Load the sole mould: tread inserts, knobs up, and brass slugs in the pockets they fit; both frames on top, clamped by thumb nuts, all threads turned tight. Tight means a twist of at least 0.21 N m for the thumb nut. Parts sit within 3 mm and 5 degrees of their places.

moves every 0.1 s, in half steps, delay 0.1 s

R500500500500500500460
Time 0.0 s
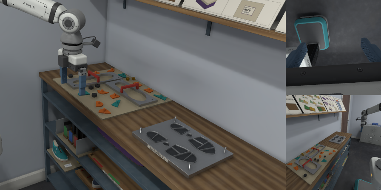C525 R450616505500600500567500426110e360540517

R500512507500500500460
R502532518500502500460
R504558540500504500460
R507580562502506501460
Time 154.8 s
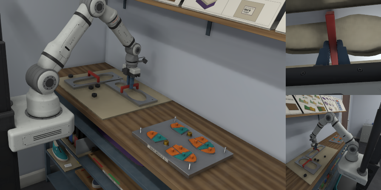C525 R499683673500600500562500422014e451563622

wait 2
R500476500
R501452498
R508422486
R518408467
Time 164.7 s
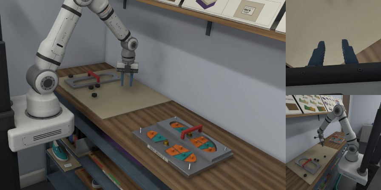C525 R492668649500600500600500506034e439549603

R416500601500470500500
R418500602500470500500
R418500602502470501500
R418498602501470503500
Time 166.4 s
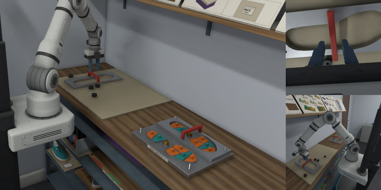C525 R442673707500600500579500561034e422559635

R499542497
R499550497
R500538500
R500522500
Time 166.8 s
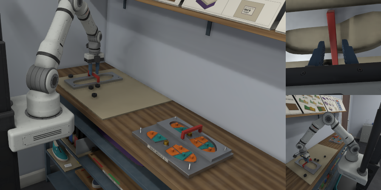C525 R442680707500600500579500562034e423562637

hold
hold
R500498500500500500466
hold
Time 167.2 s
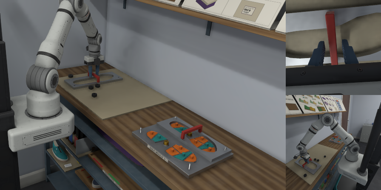C525 R442683707500600500579500561034e423563639

hold
hold
hold
hold
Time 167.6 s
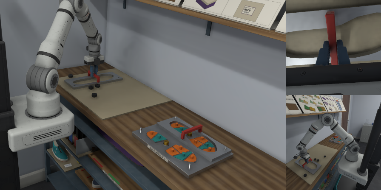C525 R442683707500600500579500561014e423563639

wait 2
R500474500
R502450497
R511420483
R520406461500502500500
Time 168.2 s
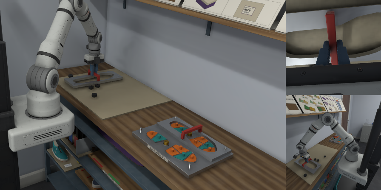C525 R442679707500600500579500562014e423561637

R541418431500512500500
R555442404500522500500
R565468387500528500500
R566480383500530500500
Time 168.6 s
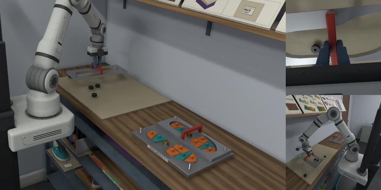C525 R450665694500600500583500555014e423552623

R567488381500532500500
R567492381500532500500
R568494382500532500500
R568496382500530500500
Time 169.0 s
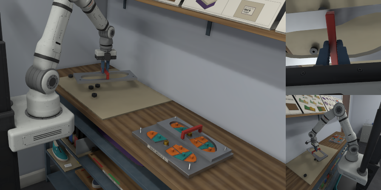C525 R464663671500600500593500536014e425546609

R568494382500530500500
R567494381498532499500
R566494383498532499500
R567494384500532500500
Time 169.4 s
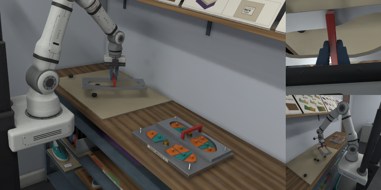C525 R478663648500600500599500514014e428543598

R568494382500532500500
R568494382500532500500
R568496382498530499500
R568496382498532499500
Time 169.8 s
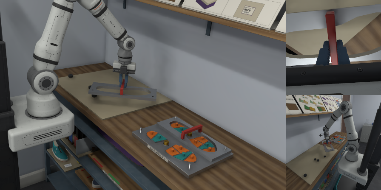C525 R492663625500600500600500492014e431543590

R568494382498532499500
R570494383499532497500
R568494382500530500500
R570494383500532500500
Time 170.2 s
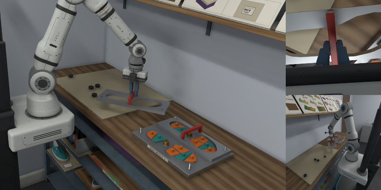C525 R506663601500600500595500470014e437544583

R568494382500532500500
R570494383499532497500
R569494381499530497500
R571496382498530499500
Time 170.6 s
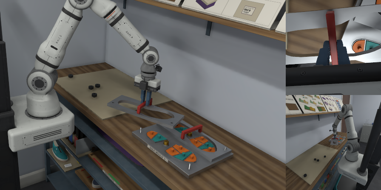C525 R521663578499600500586501449014e447548576

R569496381498532499500
R570496383498532499500
R566496386499530497500
R564498394501528498500
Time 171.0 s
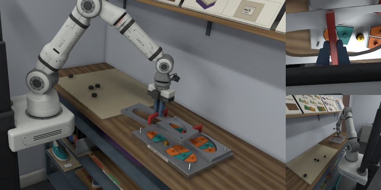C525 R535663555499600500573500431014e457554566

R550502416501520498500
R535504439498510499500
R519500469
hold
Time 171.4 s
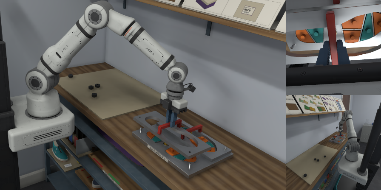C525 R545664537500600500562501422014e466561558

R500494500
hold
hold
R502510501
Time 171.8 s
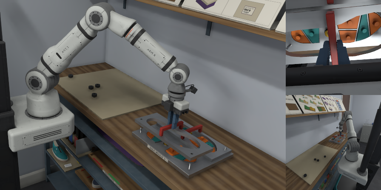C525 R546664536500600500562500421014e467562557

R501526503500502500500
R501530503
R499520502
R500510500
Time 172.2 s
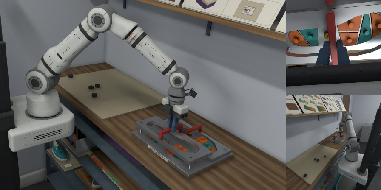C525 R547669536500600500561500421014e469564557

R498508499
R500506500
R497504501
hold
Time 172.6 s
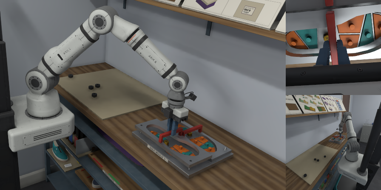C525 R547673536500600500561500421014e470565556

R500496500
hold
hold
hold
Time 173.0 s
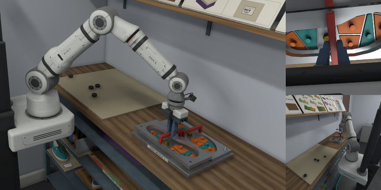C525 R547674536500600500561500421014e470566556

R497500501
R497506501
R498510499
R500510500
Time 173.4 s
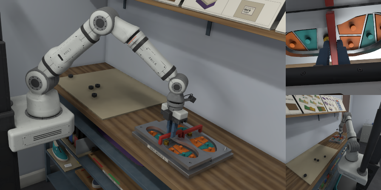C525 R547675536500600500561500421014e471566556

R500512500
R499510502
hold
R497498501
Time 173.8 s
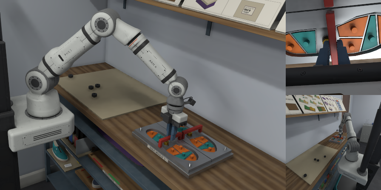C525 R547678536500600500561500421014e472567556

hold
hold
R498502499500500500512
hold
hold
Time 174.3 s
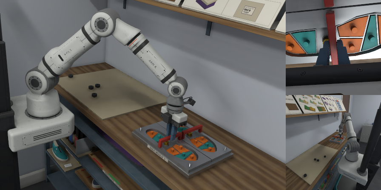C525 R547678536500600500561500421014e472567556

hold
hold
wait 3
R498480503
R494460510500500500517
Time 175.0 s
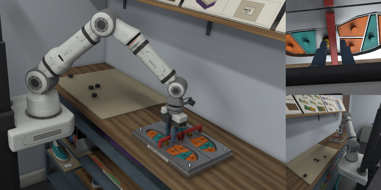C525 R547679536500600500561500421026e472567556

R471450536
R448460564500498500500
R429472588500494500500
R419484600502490501500
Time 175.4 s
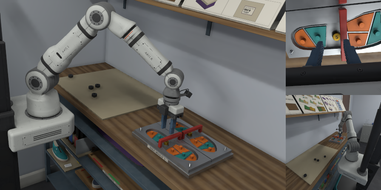C525 R541671543501600500562500421043e465560560

R416492605502490501500
R415496607502490501500
R414498609499490502500
R412500608499490502500
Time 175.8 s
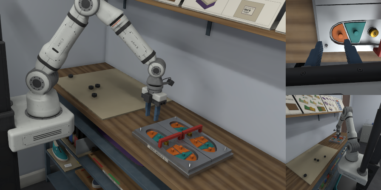C525 R524668563501600500567500426043e452551570

R412500608502490501500
R413500606502490501500
R415500607502490501500
R415500607502490501500
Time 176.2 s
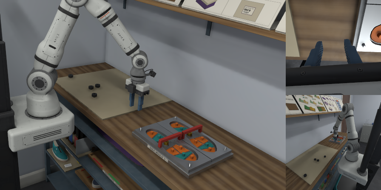C525 R506668584500600500572499430043e440545578

R415500607502490501500
R415498607502490501500
R414500609502490501500
R414500609502490501500
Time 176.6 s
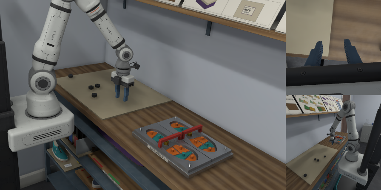C525 R488668606501600500576499436043e429541584

R415500607502490501500
R415500607502490501500
R415506610502490501500
R416514608501490503500
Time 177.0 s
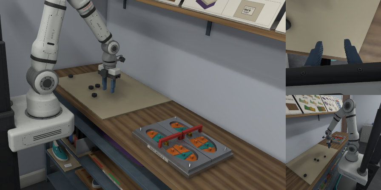C525 R470669627501600500581499441043e421540589

R421532601501490503500
R431546589502492501500
R454554563502494501500
R476550535
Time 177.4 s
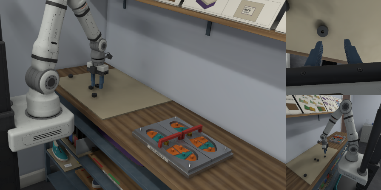C525 R454674646501600499584499446043e421542599

R493534512
R498514503
hold
hold
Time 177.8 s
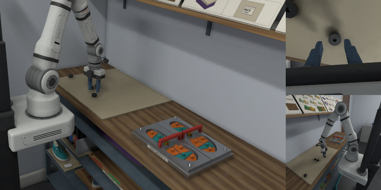C525 R451681650500600499585500448043e424545607

hold
hold
R502508501500486500500
R503516499500472500500
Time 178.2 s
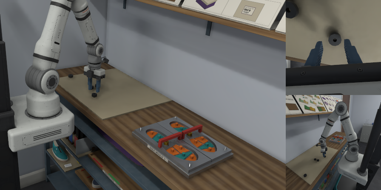C525 R451681651500600500585500448043e424545607

R504522500500464500500
R504522498500466500500
R503524499500478500500
R501526498
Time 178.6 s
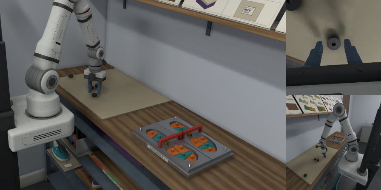C525 R451686650500600500595500469043e426547610

R500518500
R500508500
hold
R500500500500500500460
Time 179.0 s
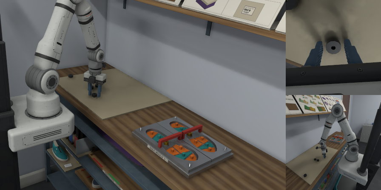C525 R451689650500600500596500470043e428548613

R500500500500500500460
R498498499500500500460
hold
R500500500
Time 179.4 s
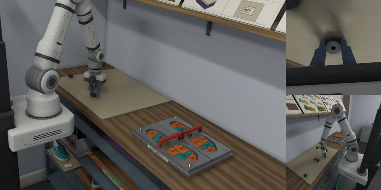C525 R451689650500600500596500470028e428548613

hold
hold
hold
R500474500
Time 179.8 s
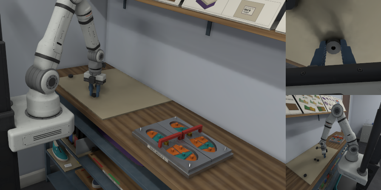C525 R451689650500600500596500470028e428548613

R503448495
R516422477501504498500
R534414453500508500500
R554424428500510500500
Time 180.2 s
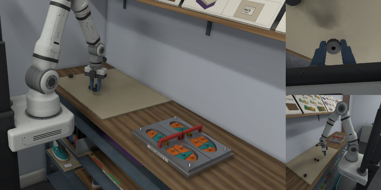C525 R454678648501600500595500469028e424544605

R567446407500512500500
R576472397500512500500
R579486391498512499500
R580496390497512501500
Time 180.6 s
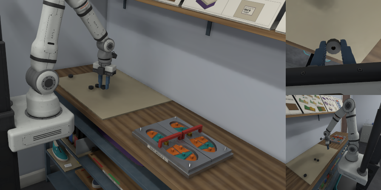C525 R468668630500600501592501461028e420540590

R580500390497514501500
R581502388498514499500
R583502389497514498500
R581502388497512498500
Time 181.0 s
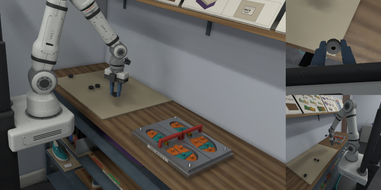C525 R484667608500600501588501453028e425540584

R582502391498512499500
R580502390498512499500
R581502388498512499500
R581502388498512499500
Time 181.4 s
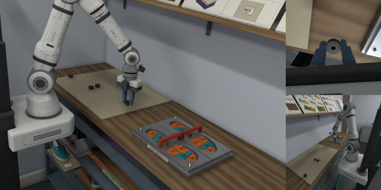C525 R501667586500600501584501445028e434543579

R583502389498514499500
R582502391498514499500
R582502391497512501500
R581502388497512501500
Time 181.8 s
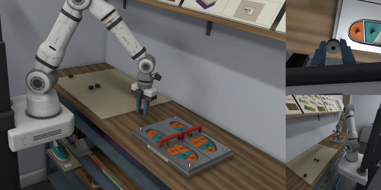C525 R518667564500600501578501438028e446547572

R581504388498514499500
R581504388498514499500
R583502389498512499500
R583502389500512500500
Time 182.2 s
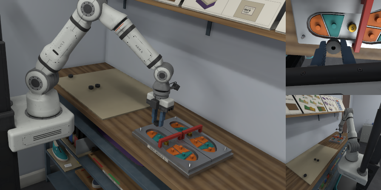C525 R534667542500600500572500431028e458555562

R582502391500512500500
R582504391498514499500
R582506391498512499500
R578510393499512497500
